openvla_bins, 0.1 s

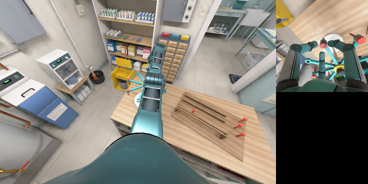R 120 -188 795, 0 59 81, 10 80 -59, 34, tips 0 -24 153, 23 13 152, -22 13 152. Base. Head 3 52. Camera 1561, 0 -62 -79

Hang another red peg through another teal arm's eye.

138 129 116 128 128 128 57 128 128 128 127 127 128 128 128 128 128 128 128 128 128
